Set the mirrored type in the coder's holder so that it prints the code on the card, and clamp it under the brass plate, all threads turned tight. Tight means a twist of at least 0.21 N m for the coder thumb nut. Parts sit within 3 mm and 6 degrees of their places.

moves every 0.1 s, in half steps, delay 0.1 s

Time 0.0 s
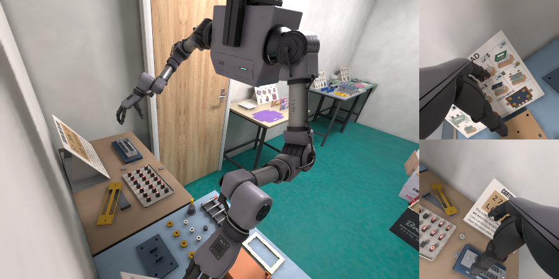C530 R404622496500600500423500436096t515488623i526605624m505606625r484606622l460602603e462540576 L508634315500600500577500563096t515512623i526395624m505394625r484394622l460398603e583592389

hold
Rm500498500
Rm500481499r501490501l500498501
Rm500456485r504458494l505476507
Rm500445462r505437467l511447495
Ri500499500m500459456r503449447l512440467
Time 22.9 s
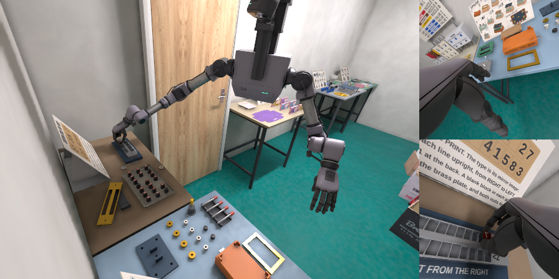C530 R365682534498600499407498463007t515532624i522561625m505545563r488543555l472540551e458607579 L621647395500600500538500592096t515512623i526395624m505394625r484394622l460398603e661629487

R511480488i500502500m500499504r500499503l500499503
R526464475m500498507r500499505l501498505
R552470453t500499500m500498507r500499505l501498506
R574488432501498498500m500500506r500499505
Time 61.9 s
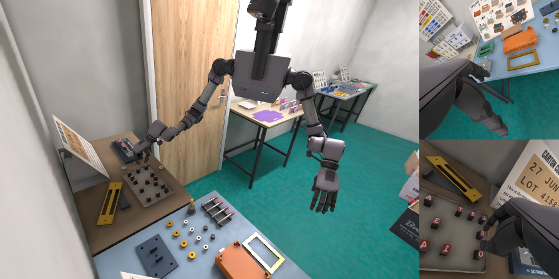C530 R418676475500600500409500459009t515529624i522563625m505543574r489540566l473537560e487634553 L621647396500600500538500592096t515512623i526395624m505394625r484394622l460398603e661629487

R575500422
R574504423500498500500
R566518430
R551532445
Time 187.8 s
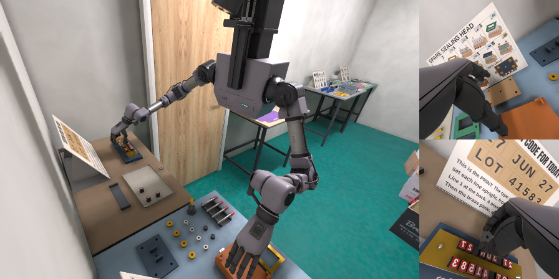C530 R373673516500600500415500448020t515526625i522561626m505562625r488542556l472540551e457603576 L537647335500600500569500572096t515512623i526395624m505394625r484394622l460398603e608629406

R459500594500538500500
R459500594500538500500
R464500589502536502500
R467502583502534502500
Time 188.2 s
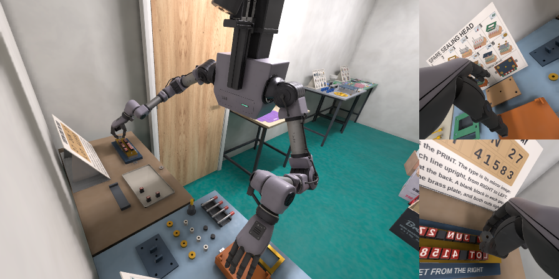C530 R365673536501600499404500473020t515526625i522561626m505562625r488542556l472540551e455594581 L537647335500600500569500572096t515512623i526395624m505394625r484394622l460398603e608629406

R475508558502524500500
R484514530500514500500
R495512509
hold
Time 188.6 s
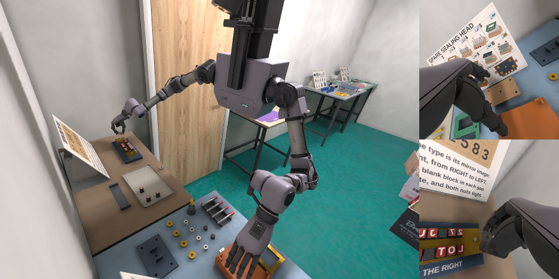C530 R359674549500600499400500492020t515526625i522561626m505562625r488542556l472540551e454594580 L537647335500600500569500572096t515512623i526395624m505394625r484394622l460398603e607629406

hold
R500500500
R500502498
R501508488
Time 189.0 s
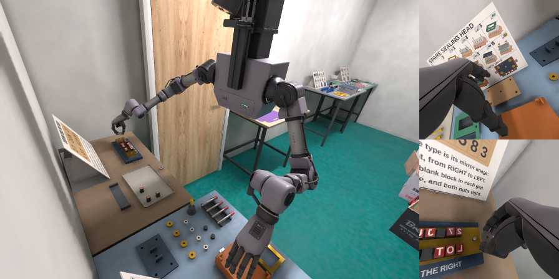C530 R359675549500600500400500492020t515526625i522561626m505562625r488542556l472540551e454595580 L537647335500600500569500572096t515512623i526395624m505394625r484394622l460398603e607629406

R502514478
R502518480
R501518492
R498514500
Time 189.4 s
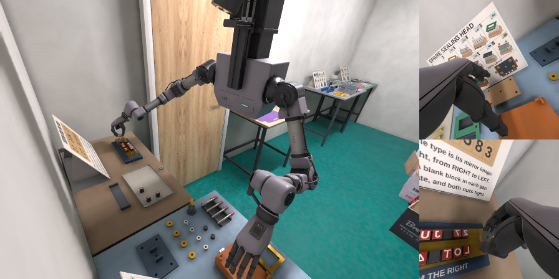C530 R360677546500600500400500492020t515526625i522561626m505562625r488542556l472540551e456600577 L537647335500600500569500572096t515512623i526395624m505394625r484394622l460398603e607629406

R498510500
R500510500
R500508500
R500506500
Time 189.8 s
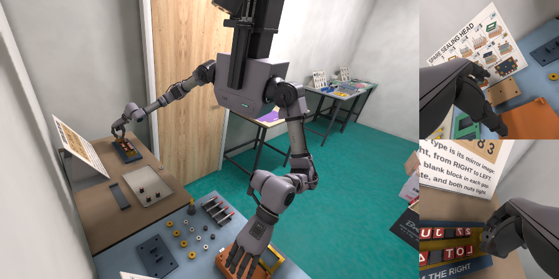C530 R359680546500600500400500492020t515526625i522561626m505562625r488542556l472540551e456604575 L537647335500600500569500572096t515512623i526395624m505394625r484394622l460398603e607629406

R500502500
hold
hold
R500502500
R500504500500506500500
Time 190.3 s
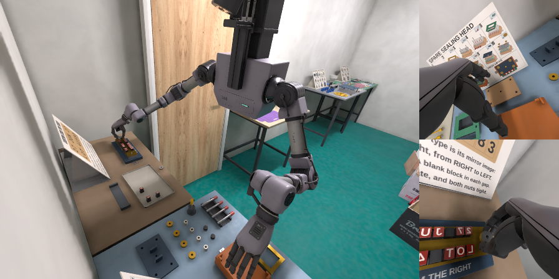C530 R359681546500600500400500492020t515526625i522561626m505562625r488542556l472540551e457604575 L537647335500600500569500572096t515512623i526395624m505394625r484394622l460398603e607629406

R500504502500536500500
R500502502500568500500
R500502502502586500500
R502502502502588500500
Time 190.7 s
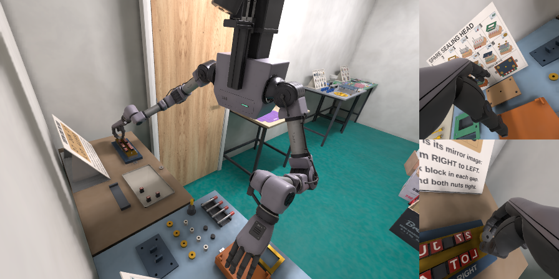C530 R359681546500600499403500524020t514526625i522561626m505562625r488542556l472540551e458609571 L537647335500600500569500572096t515512623i526395624m505394625r484394622l460398603e607629406

R502502502500588500500
R502502502500582500500
R502498502502552498500
R502496502502520498500
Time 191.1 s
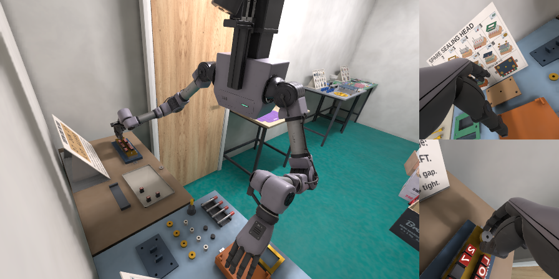C530 R359681546499600499433500574020t514527625i522561626m505562625r488542556l472540551e455618555 L537647335500600500569500572096t515512623i526395624m505394625r484394622l460398603e607629406

R502496502
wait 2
Rt501507498i500496499m500498499
R500498500t500499500i500499500m500499500
Ri500501500m500501500
R500500502500492500500t500499500
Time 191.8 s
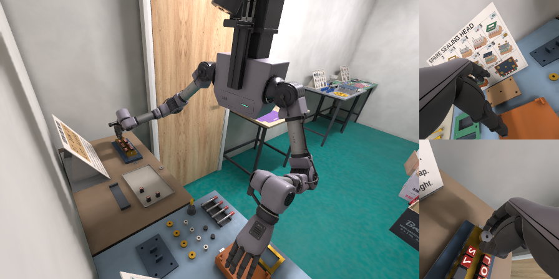C530 R360681546500600500436500577022t515526625i522562626m505563625r488542556l472540551e454619552 L537647335500600500569500572096t515512623i526395624m505394625r484394622l460398603e607629406

R500500500500458500500i500501500m500501500
R500500500500422500500t500499500i500501500m500501500
R502500500500402500500t500495500i500505500m500505500
R502500498498398500500t500492500i501510500m500509500r500499505l500499504
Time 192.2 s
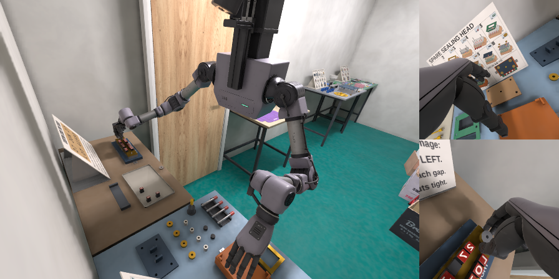C530 R359681546500600500418500557025t515524625i522564626m505564625r488542556l472540551e456616561 L537647335500600500569500572096t515512623i526395624m505394625r484394622l460398603e607629406

R500498496498402500500t500491500i501512500m500511500
R500498496498410500500t500492500i501511500m500511500r500499505l500499505
R498498498498418502500t500496500i501507499r500499505l500499504
R498498500498432500500t500499500r500499504l500499504
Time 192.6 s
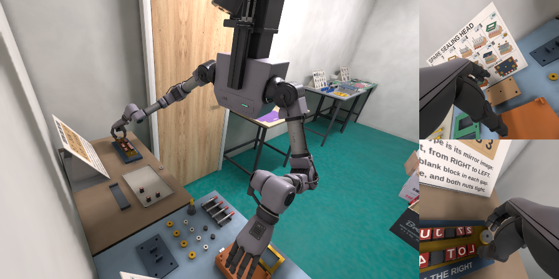C530 R360681546501600501400501497043t515516625i523575626m505574625r488541561l473539555e457604575 L537647335500600500569500572096t515512623i526395624m505394625r484394622l460398603e608629406

R500498500500438500500r500499503
R492498501500450500500
R473504507500472500500r500500501
R465506506
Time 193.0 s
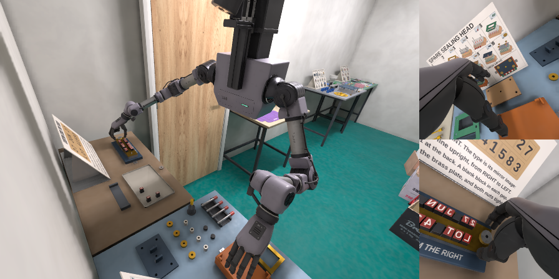C530 R359681546500600501415500447051t515514625i523580625m505579625r489540565l473538559e451598575 L537647335500600500569500572096t515512623i526395624m505394625r484394622l460398603e607629406

hold
R496502502500500500500
hold
hold
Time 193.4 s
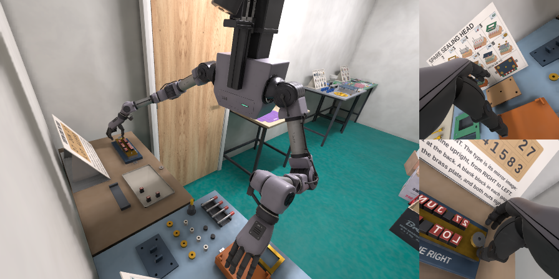C530 R355682547500600500418500443050t515514625i523580625m505579625r489540566l473538559e448601569 L537647335500600500569500572096t515512623i526395624m505394625r484394622l460398603e607629406

R501500494
R503500490
R508500487
R512500481
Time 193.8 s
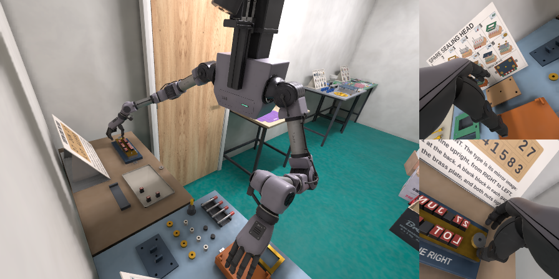C530 R355682546500600500418500443051t515514625i523580625m505579625r489540566l473538559e448601569 L537647335500600500569500572096t515512623i526395624m505394625r484394622l460398603e607629406

R513500477
R507500473t502503499
R497500472t503504499
R487500472t504506499
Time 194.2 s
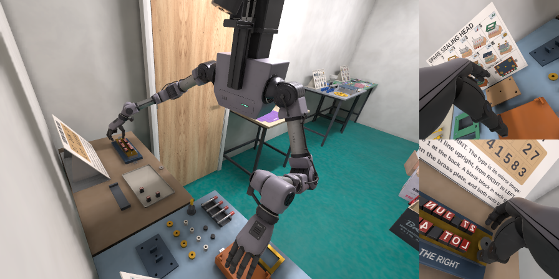C530 R357682543500600500418500443054t513510625i523580625m505579625r489540566l473538559e450602570 L537647335500600500569500572096t515512623i526395624m505394625r484394622l460398603e607629406

R478500481t503508500
R473498489t501510500
R472496501t498511500
R472496513t496509499
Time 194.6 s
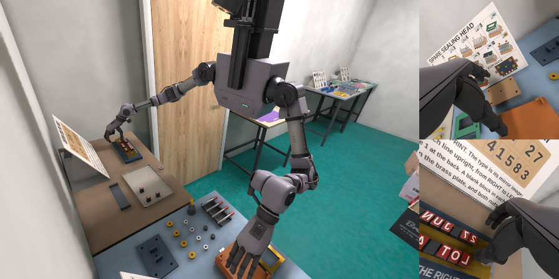C530 R354682538501600500417500444053t519511624i523580625m505579625r489540566l473538559e448605565 L537647335500600500569500572096t515512623i526395624m505394625r484394622l460398603e607629406

R479498526t494506499
R490500531t493501500
R505502531t493496501
R513502526t495492501
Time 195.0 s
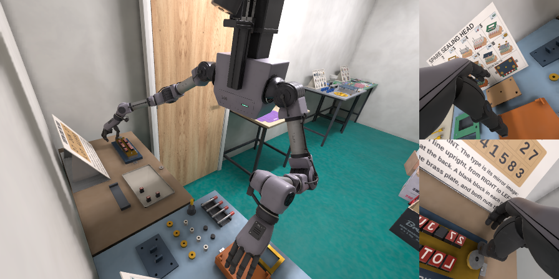C530 R350682541500600500417500444040t517524623i523580625m505579625r489540566l473538559e445605561 L536647335500600500569500572096t515512623i526395624m505394625r484394622l460398603e607629406

R522502521t496489501
R527504513t499487501
R530506499t501487501
R528504487t503489501
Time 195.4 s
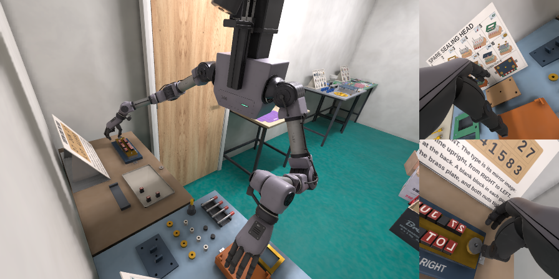C530 R353681546500600500418500443045t510520624i523580625m505579625r489540566l473538559e447602567 L536647335500600500569500572096t515512623i526395624m505394625r484394622l460398603e607629406

R519502478t505494501
R509500475t504498500
R497500475t504501500
R488500479t503503500
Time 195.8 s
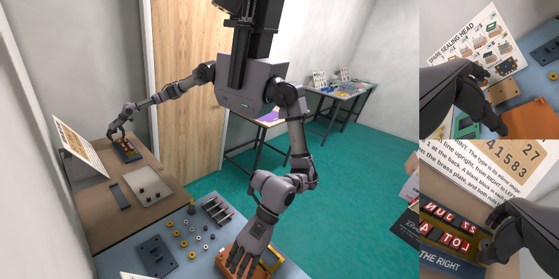C530 R357682542500600500418500443057t514508625i523580625m505579625r489540566l473538559e450602570 L537647335500600500569500572096t515512623i526395624m505394625r484394622l460398603e607629406

R480500484t502505500
R475498491t500508500
R472498501t498511500
R472498513t496512500
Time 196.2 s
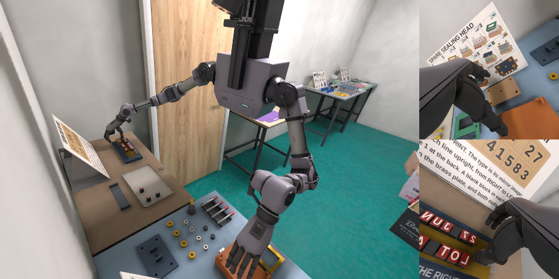C530 R355682538501600500418500443059t519505624i523580625m505579625r489540566l473538559e448605565 L537647335500600500569500572096t515512623i526395624m505394625r484394622l460398603e607629406

R479496524t494511500
R486496535t490508499
R502500536t491500499
R515504530t492495500
